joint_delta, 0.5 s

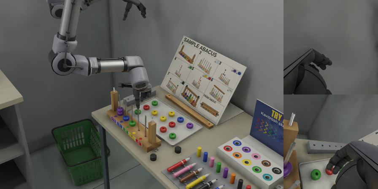R joints -25 5 106 40 -65 -71, 251 -200 96, 0 0 -100, 47 88 0, 43, tips 15 18 124, 23 76 126, 5 76 125, -11 40 66, -27 38 59. L joints -10 18 121 13 -73 10, 425 338 290, 0 0 -100, -100 0 0, 96, tips 15 12 123, 26 -105 124, 5 -106 125, -16 -106 122, -40 -102 103. Torso joints 708. Base. Camera -230 -1516 1073, 29 78 -55, 93 -35 0

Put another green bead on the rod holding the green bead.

R556434368469533409499t500500500i500500500m500499500r500500499l500500500 L500501500502500500500
